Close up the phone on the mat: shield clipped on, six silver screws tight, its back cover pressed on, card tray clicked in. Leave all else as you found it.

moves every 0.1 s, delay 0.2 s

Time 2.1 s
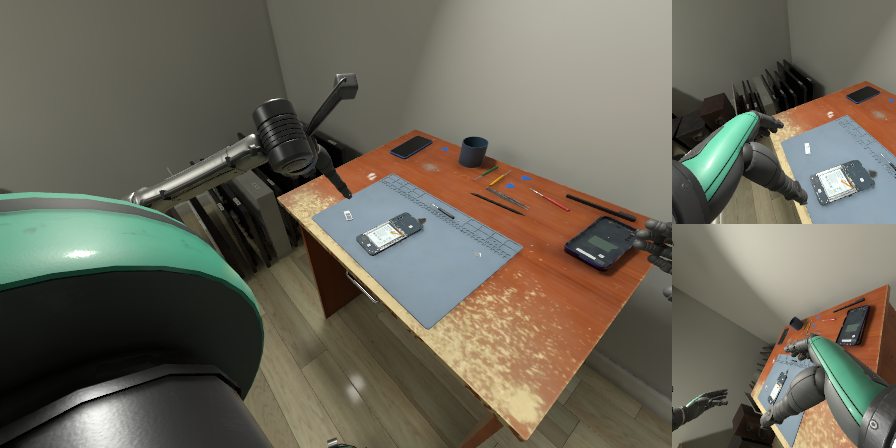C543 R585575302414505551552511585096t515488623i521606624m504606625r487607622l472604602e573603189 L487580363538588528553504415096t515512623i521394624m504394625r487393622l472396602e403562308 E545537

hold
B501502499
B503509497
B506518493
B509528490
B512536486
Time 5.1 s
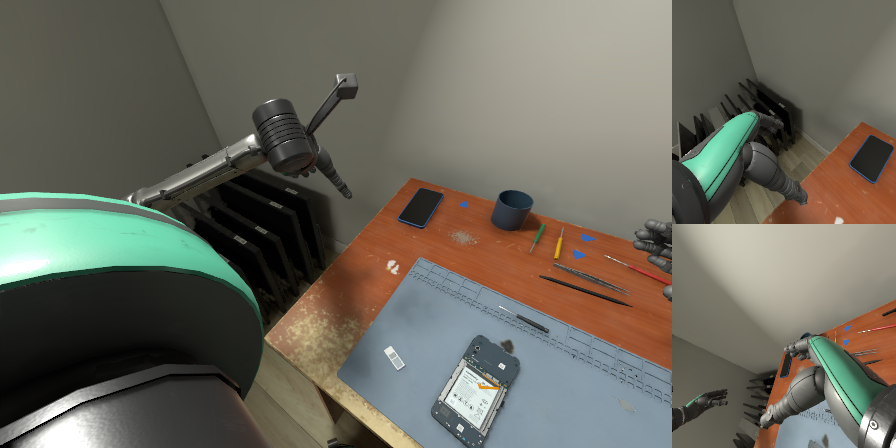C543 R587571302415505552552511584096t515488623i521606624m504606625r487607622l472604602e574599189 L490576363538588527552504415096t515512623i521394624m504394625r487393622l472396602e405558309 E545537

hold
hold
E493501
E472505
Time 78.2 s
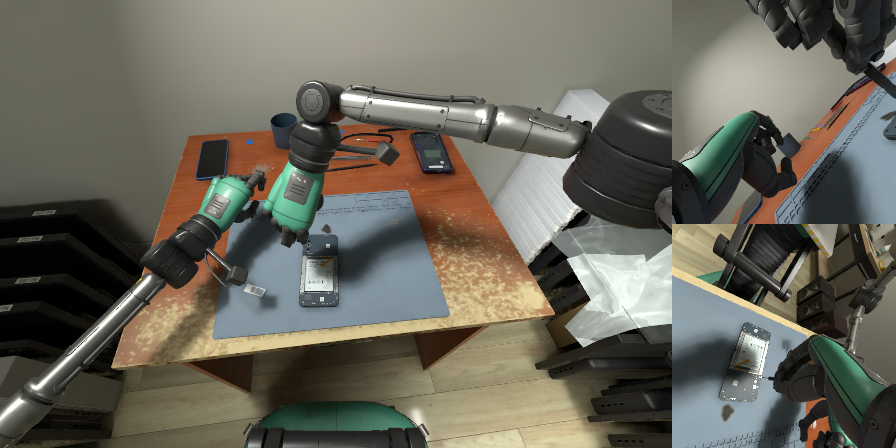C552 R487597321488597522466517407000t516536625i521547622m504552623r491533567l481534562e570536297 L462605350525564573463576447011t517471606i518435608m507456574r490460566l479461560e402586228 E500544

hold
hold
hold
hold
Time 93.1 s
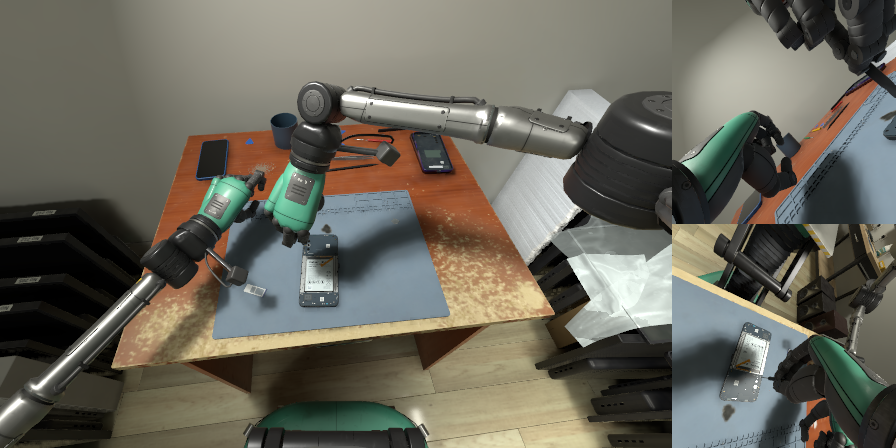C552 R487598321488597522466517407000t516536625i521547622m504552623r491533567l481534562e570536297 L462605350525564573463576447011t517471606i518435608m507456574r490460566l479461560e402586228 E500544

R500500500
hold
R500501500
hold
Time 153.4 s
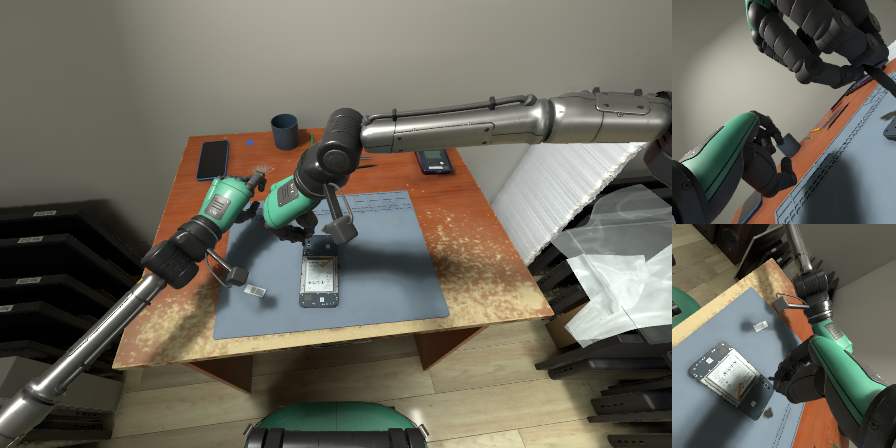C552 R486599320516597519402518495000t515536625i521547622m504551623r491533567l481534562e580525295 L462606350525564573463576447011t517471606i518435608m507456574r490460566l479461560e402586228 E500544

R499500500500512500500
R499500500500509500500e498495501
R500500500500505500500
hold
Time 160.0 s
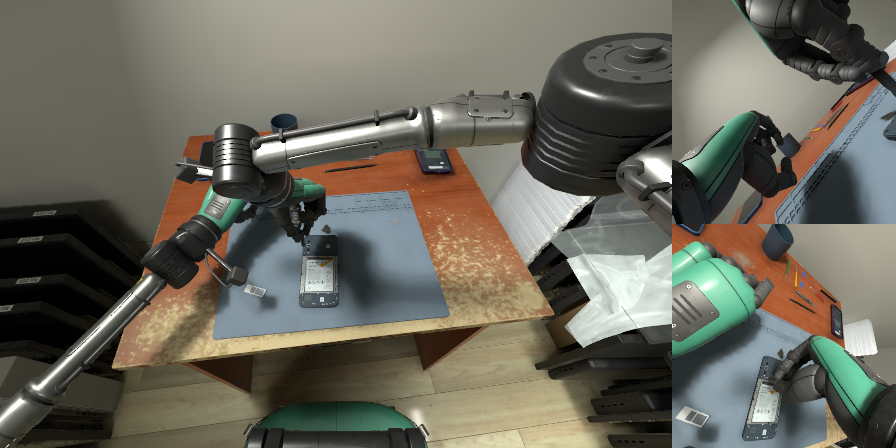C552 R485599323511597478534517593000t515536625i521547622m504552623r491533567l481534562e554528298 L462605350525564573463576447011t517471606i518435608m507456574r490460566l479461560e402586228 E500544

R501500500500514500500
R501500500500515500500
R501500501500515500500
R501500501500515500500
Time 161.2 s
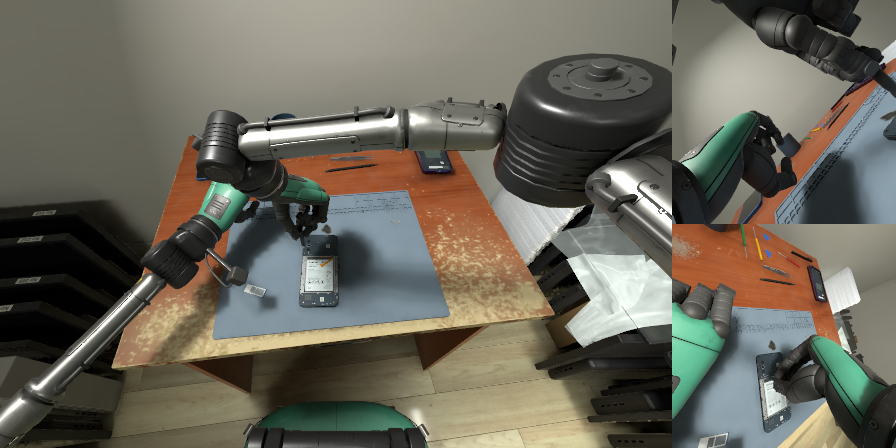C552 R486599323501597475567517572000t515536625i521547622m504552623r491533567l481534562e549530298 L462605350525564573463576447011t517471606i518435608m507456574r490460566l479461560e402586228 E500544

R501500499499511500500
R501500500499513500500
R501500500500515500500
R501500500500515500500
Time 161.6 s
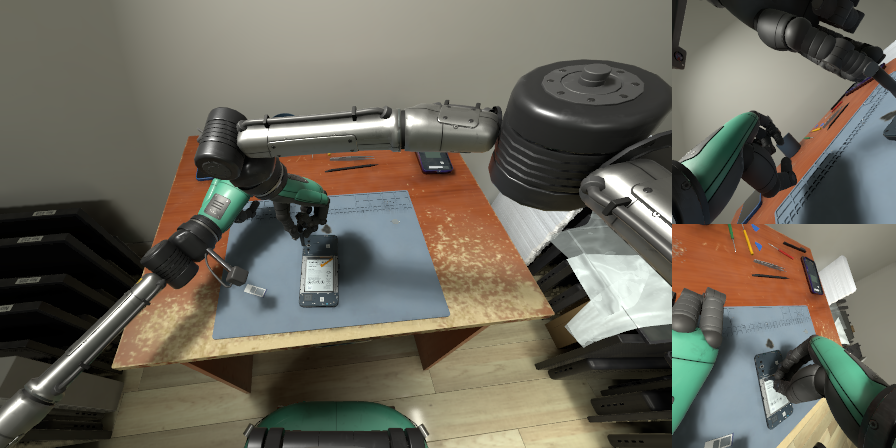C552 R486598323497597475578518560000t515536625i521547622m504552623r491533567l481534562e548532298 L462605350525564573463576447011t517471606i518435608m507456574r490460566l479461560e402586228 E500544

R501500500500515499500
R501500500500514500500
R501500500500512500500
R501501500500510500500
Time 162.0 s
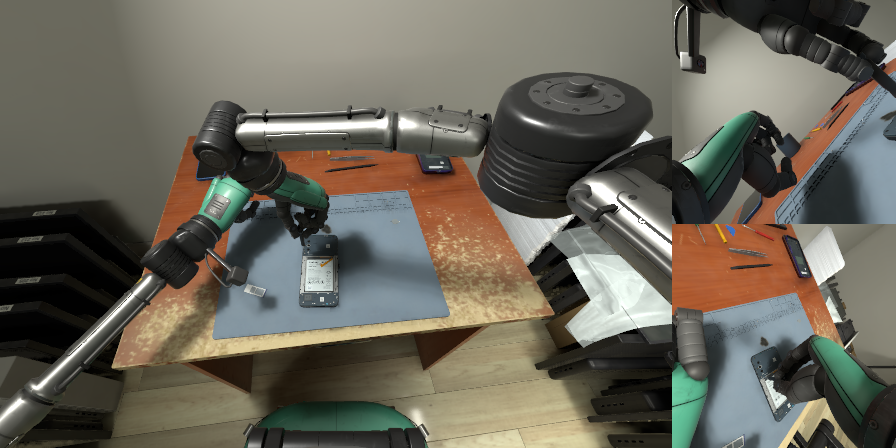C552 R486598323493597476588517545000t515536625i521547622m504552623r491533567l481534562e546534297 L462605350525564573463576447011t517471606i518435608m507456574r490460566l479461560e402586228 E500544

hold
R501500500500502500500
hold
R500500500
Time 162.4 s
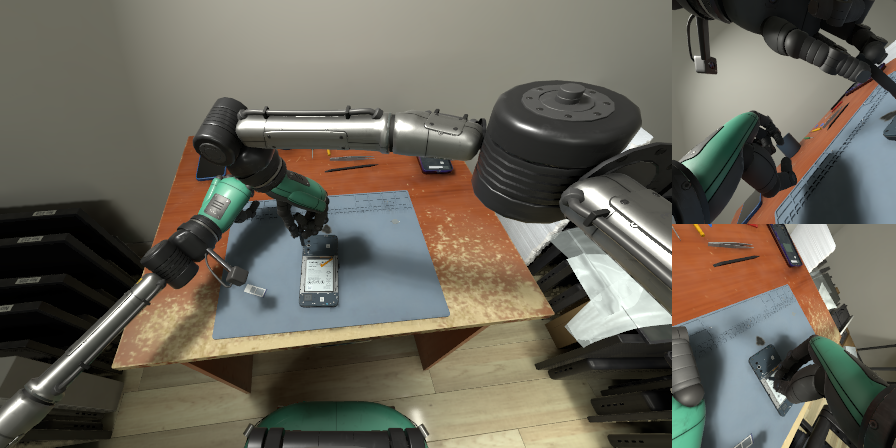C552 R486599323491597477591517537000t515536625i521547622m504551623r491533567l481534562e546535297 L462605350525564573463576447011t517471606i518435608m507456574r490460566l479461560e402586228 E500544

hold
hold
R500499500
R500497500500494500500
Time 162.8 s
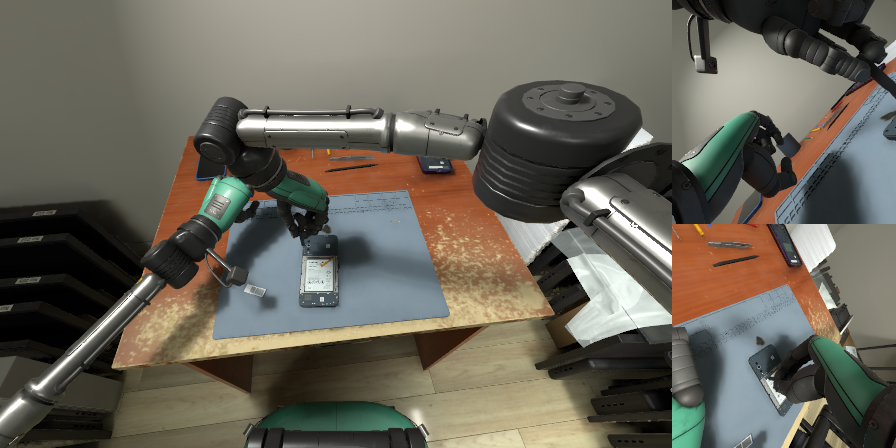C552 R486599323491597477591517537000t515536625i521547622m504551623r491533567l481534562e546535297 L462605350525564573463576447011t517471606i518435608m507456574r490460566l479461560e402586228 E500544

R499497499500484500500
R498497499501471500500e507485502
R497498498501458500500e511478503
R497498499500449500500
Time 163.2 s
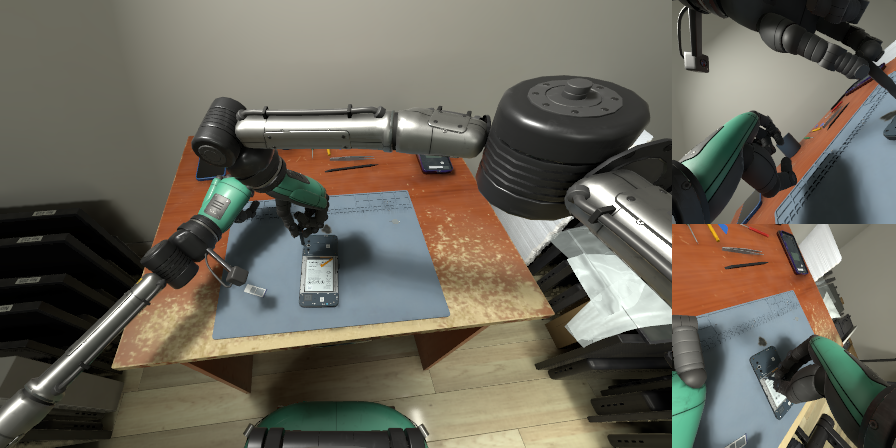C552 R486598323496597475582517555000t515536625i521547622m504552623r491533567l481534562e547532298 L462605350525564573463576447011t517471606i518435608m507456574r490460566l479461560e402586228 E500544

R498500498500446500500
R498500498500445500500
R498500497500445500500
R498499497500445500500
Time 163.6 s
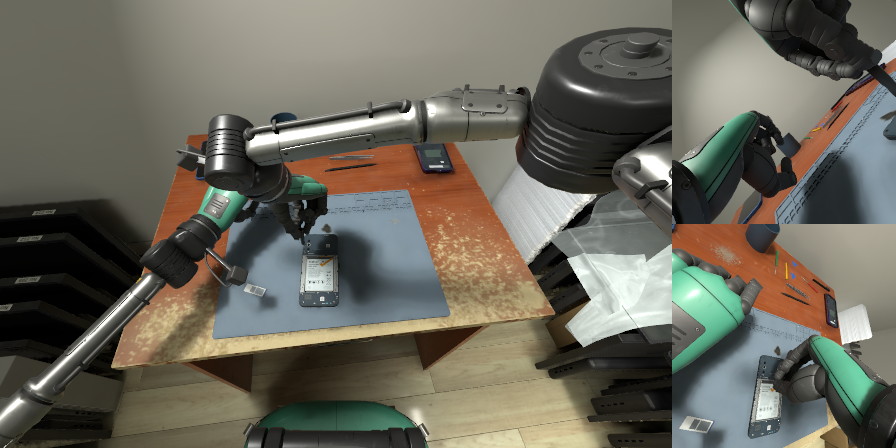C553 R486597322516597480515517597000t515536625i521547622m504552623r491533567l481534562e556526298 L462605350525564573463576447011t517471606i518435608m507456574r490460566l479461560e402586228 E500544

R499499497501446500500e532492497
R500500496501446500500
R501500496500445500500e533494494
R501500496499445500500e530496494
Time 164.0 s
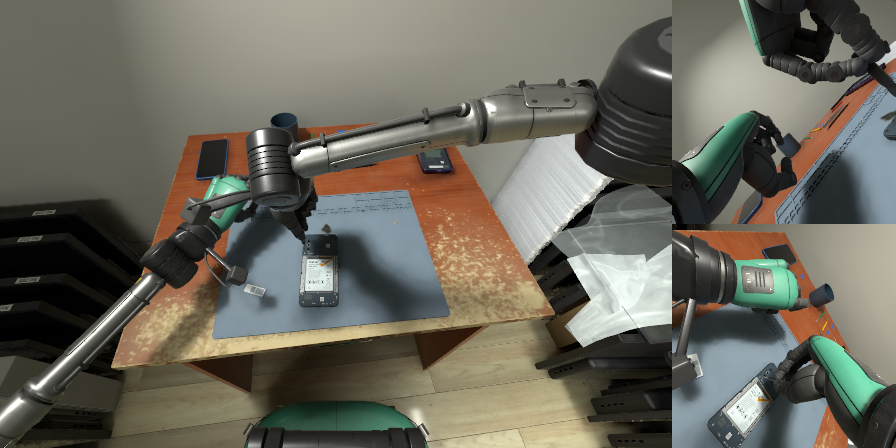C552 R485597321525597495452517586000t515536625i521547622m504552623r491533567l481534562e568523297 L462605350525564573463576447011t517471606i518435608m507456574r490460566l479461560e402586228 E500544

R502500497499446501500e525497494
R502500497499447501500
R503499499500449501500
R503499499500450500500
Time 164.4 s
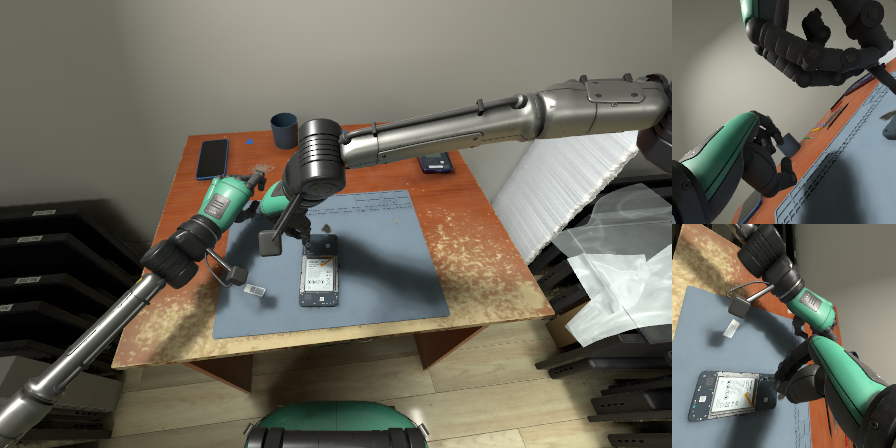C552 R486598320522597513406518529000t515536625i521547622m504552623r491533567l481534562e578522295 L462605350525564573463576447011t517471606i518435608m507456574r490460566l479461560e402586228 E500544

R503500499500450500500
R502500500499449500500
R503500501499448500500e489519503
R503500501500446500500
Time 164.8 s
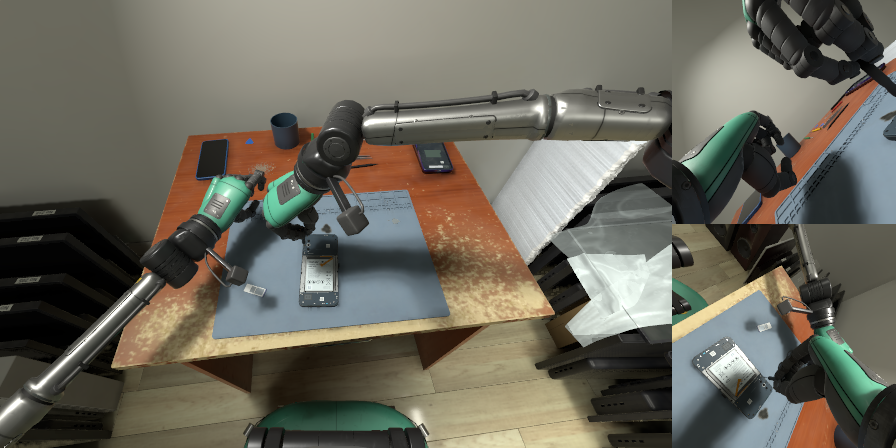C552 R486597320509597524409518462000t515536625i521547622m504552623r491533567l481534562e580528295 L462605350525564573463576447011t517471606i518435608m507456574r490460566l479461560e402586228 E500544

R503500501500445500500
R502500501500447500500e471508506
R502500501500456500500
R501500501500469500500
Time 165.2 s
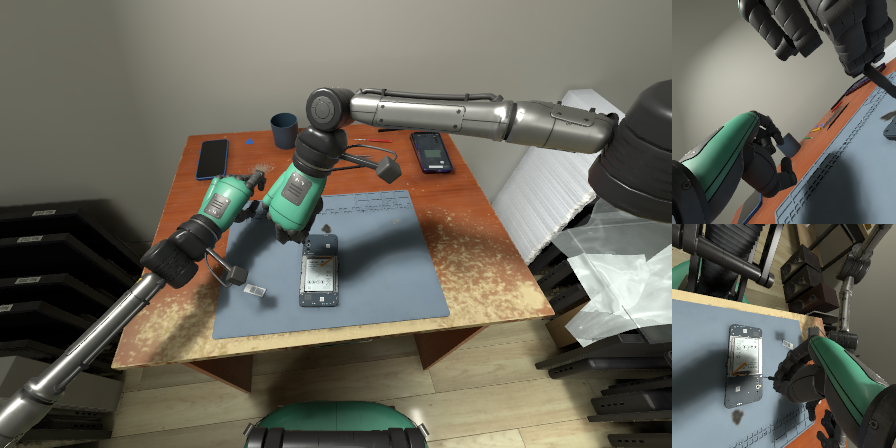C552 R487597321489597522466517408000t515536625i521547622m504552623r491533567l481534562e571534297 L462605350525564573463576447011t517471606i518435608m507456574r490460566l479461560e402586228 E500544

R501500501500487500500
R500500500500502500500
R500500500501510500500
R500501499501512500500
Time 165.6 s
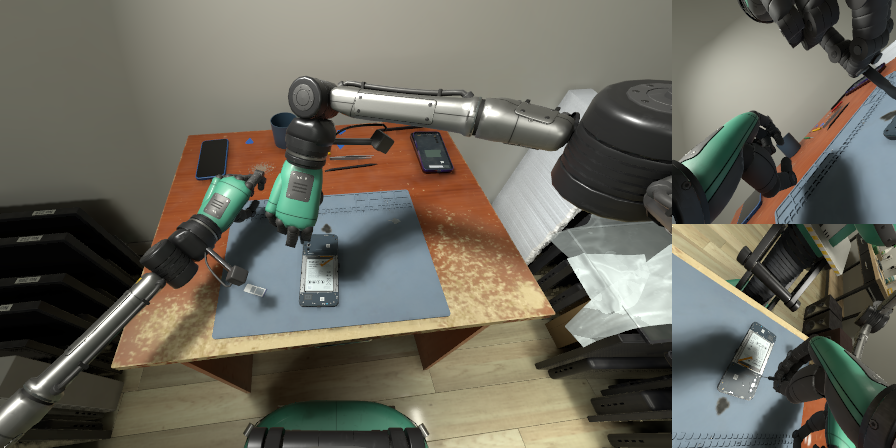C553 R487597321485597520481517403000t515536625i521547622m504552623r491533567l481534562e567534297 L462605350525564573463576447011t517471606i518435608m507456574r490460566l479461560e402586228 E500544

R500500499500511500500
R499500499500508500500e504497499
R499500500500504500500
hold
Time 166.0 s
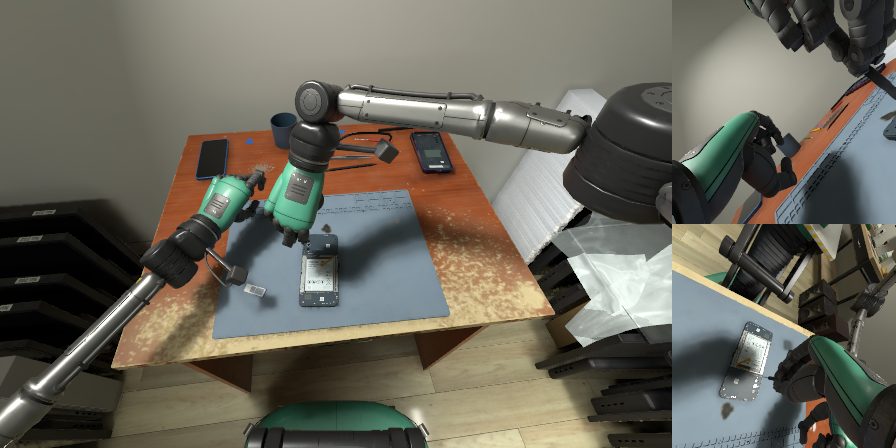C553 R487598321488597523467518407000t515536625i521547622m504552623r491533567l481534562e569534297 L462605350525564573463576447011t517471606i518435608m507456574r490460566l479461560e402586228 E500544

hold
hold
hold
R501500500
R502500499
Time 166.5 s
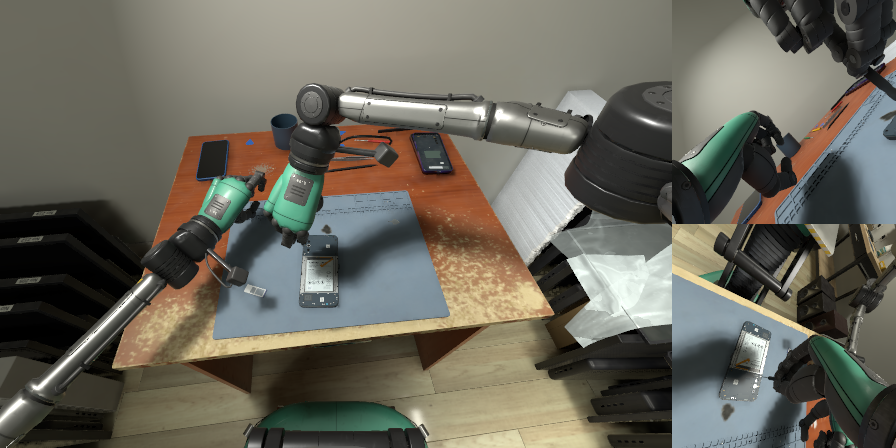C552 R487598321488597522466517407000t515536625i521547622m504552623r491533567l481534562e569534297 L462606350525564573463576447011t517471606i518435608m507456574r490460566l479461560e402586228 E500544

hold
hold
R500501500
hold
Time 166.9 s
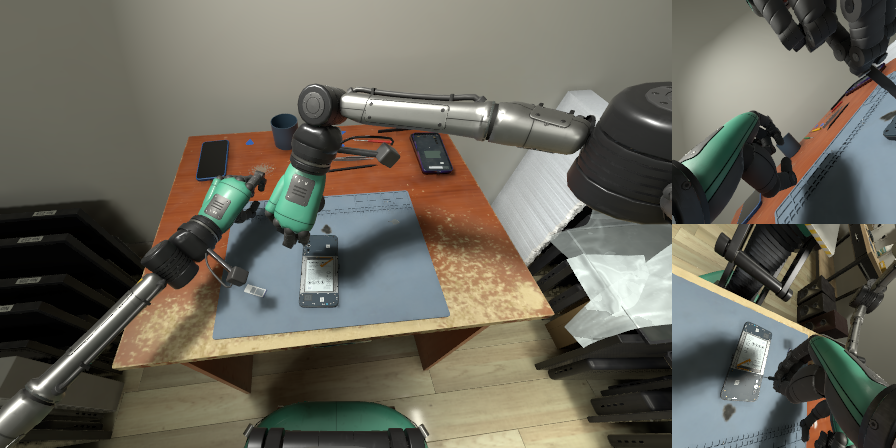C552 R487598321488597523466518407000t515536625i521547622m504552623r491533567l481534562e570534297 L462606350525564573463576447011t517471606i518435608m507456574r490460566l479461560e402586228 E500544

R500501500
hold
hold
hold
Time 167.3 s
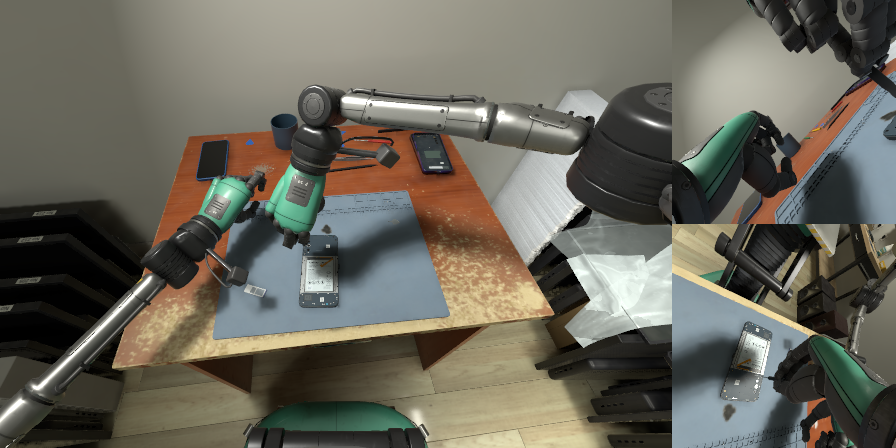C552 R487599321488597523466517407000t515536625i521547622m504552623r491533567l481534562e570535297 L462605350525564573463576447011t517471606i518435608m507456574r490460566l479461560e402586228 E500544

R500499500
R500498500
R499497500500495500500
R499497500500489500500
R500498501500485500500
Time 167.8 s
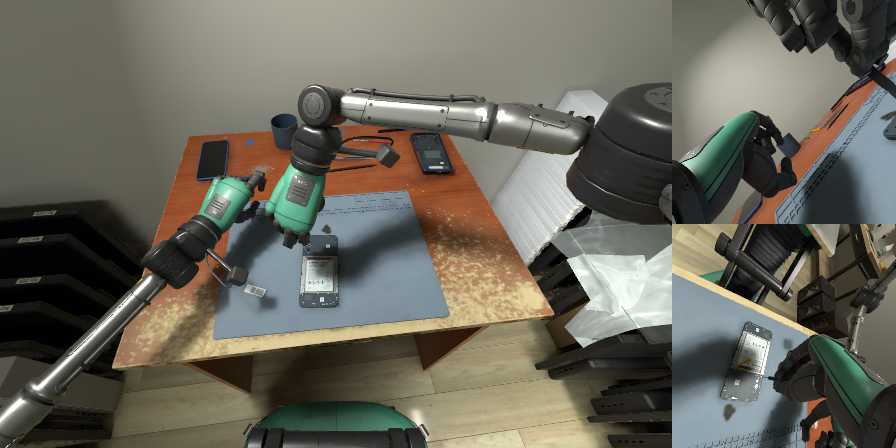C552 R487598321488597522467517407000t515536625i521547622m504552623r491533567l481534562e569534297 L462606350525564573463576447011t517471606i518435608m507456574r490460566l479461560e402586228 E500544

R501499501500486500500
R500500500500495500500
R500500499500504500500
R500500499500510499500e506497500
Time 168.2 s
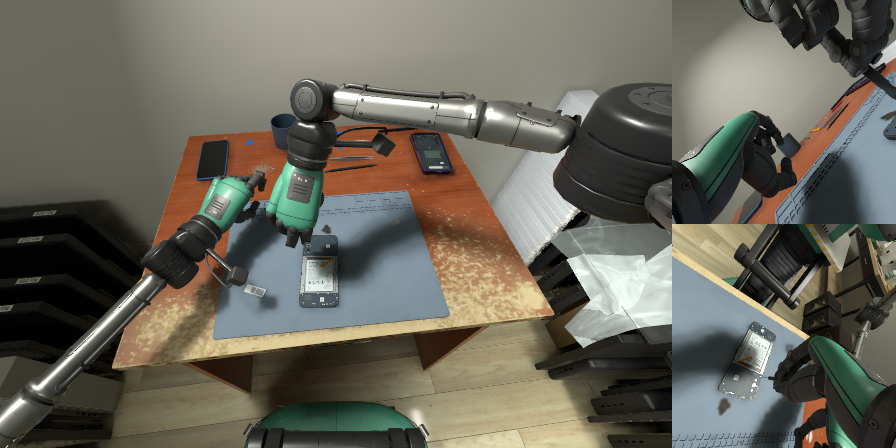C552 R487598321484597520484517403000t515536625i521547622m504552623r491533567l481534562e566535297 L462606350525564573463576447011t517471606i518435608m507456574r490460566l479461560e402586228 E500544

R500500500500512500500
R499500500500511500500
R499500499500508500500
R500500499500504500500
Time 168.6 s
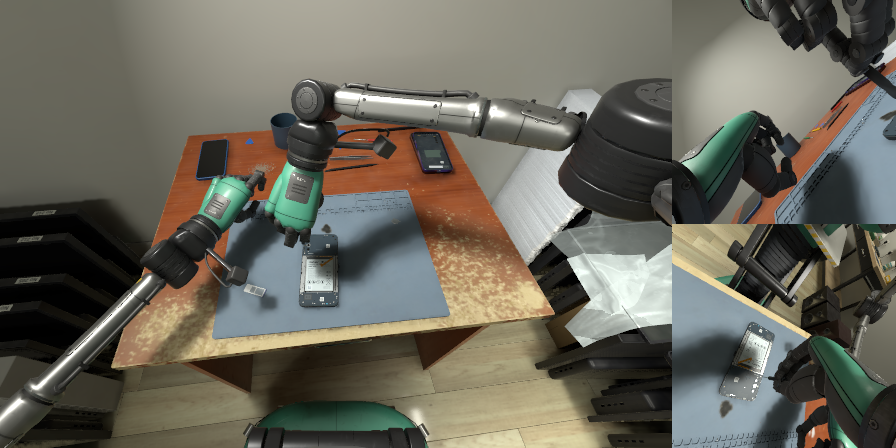C552 R487598321487597522471517406000t515536625i521547622m504552623r491533567l481534562e569534297 L462605350525564573463576446011t517471606i518435608m507456574r490460566l479461560e402586228 E500544

hold
hold
hold
R500501500
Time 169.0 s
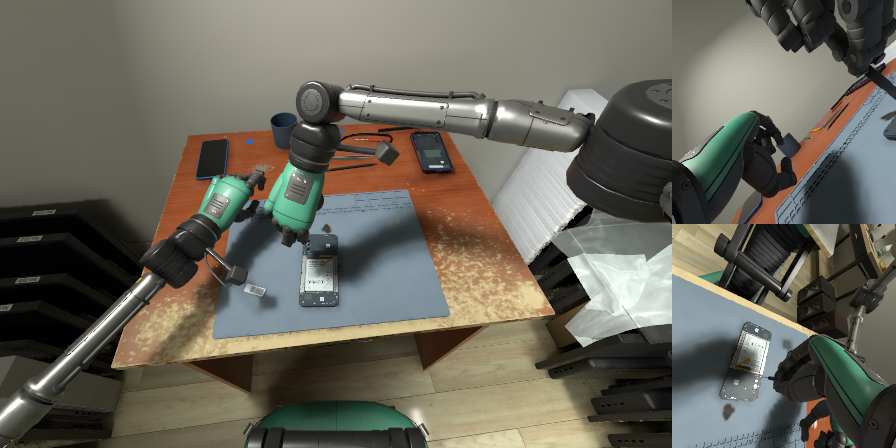C553 R487598321489597522467517407000t515536625i521547622m504552623r491533567l481534562e570534297 L462605350525564573463576447011t517471606i518435608m507456574r490460566l479461560e402586228 E500544

hold
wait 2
R499500499
hold
hold
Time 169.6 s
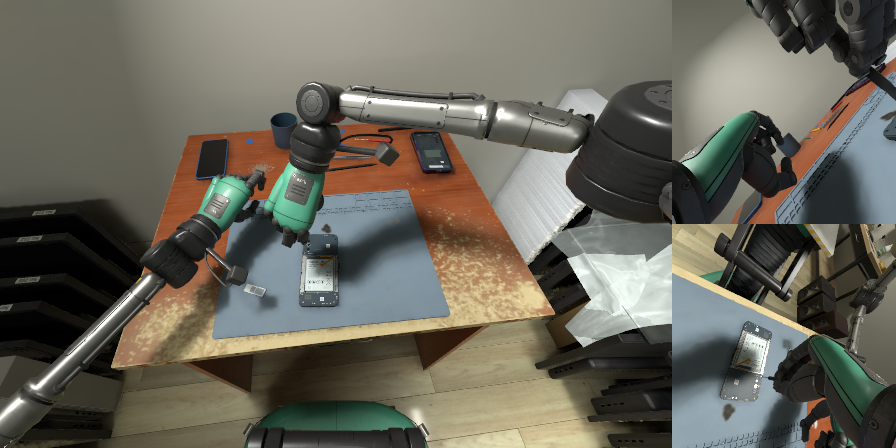C553 R487598321489597522467517407000t515536625i521547622m504552623r491533567l481534562e569534297 L462605350525564573463576447011t517471606i518435608m507456574r490460566l479461560e402586228 E500544

hold
hold
R501499500
hold
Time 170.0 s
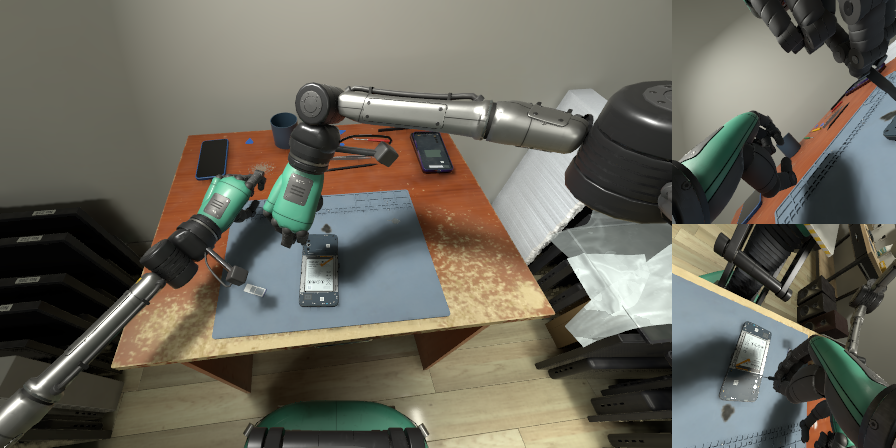C553 R487598321489597522467517407000t515536625i521547622m504552623r491533567l481534562e569534297 L462605350525564573463576447011t517471606i518435608m507456574r490460566l479461560e402586228 E500544

hold
R500500500
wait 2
R500500500
R500501500500501500500
R500501500500505500500
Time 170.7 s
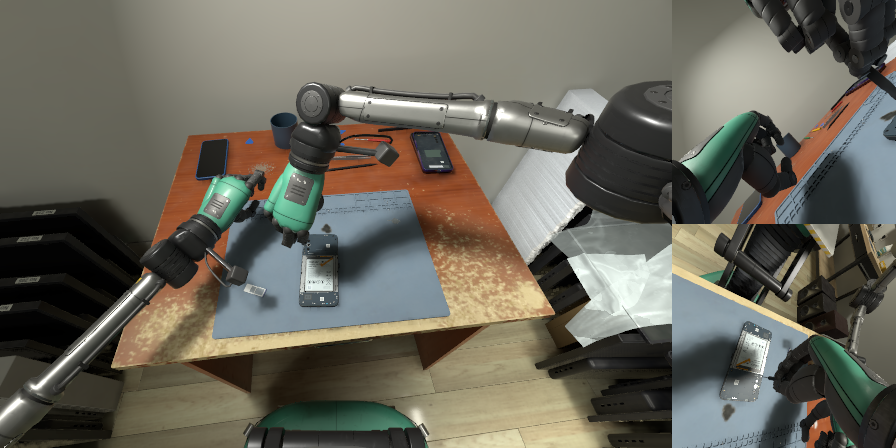C553 R487598321489597522467517407000t515536625i521547622m504552623r491533567l481534562e569534297 L462605350525564573463576447011t517471606i518435608m507456574r490460566l479461560e402586228 E500544

R500501499500509500500
R499500499500513500500
R499500498500516500500e509496498
R499500499500518500500
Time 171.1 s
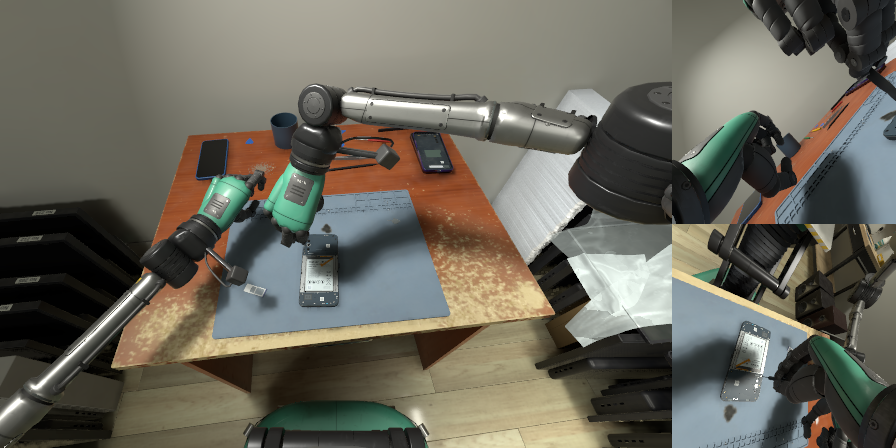C553 R487598321491597524457518412000t515536625i521547622m504551623r491533567l481534562e571535297 L462605350525564573463576447011t517471606i518435608m507456574r490460566l479461560e402586228 E500544

R499500499500518500500
R499501499500518500500
R499500500500518500500
R499500500500518501500e507493499
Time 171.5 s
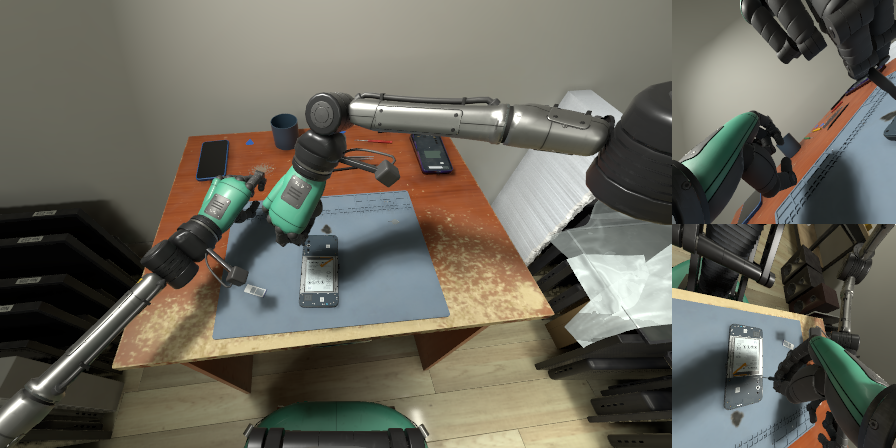C552 R487599321497597525438518423000t515536625i521547622m504551623r491533567l481534562e575533296 L462605350525564573463576447011t517471606i518435608m507456574r490460566l479461560e402586228 E500544

R499500500500518501500
R499500499500518500500
R499500499500517500500
R499500500500515500500
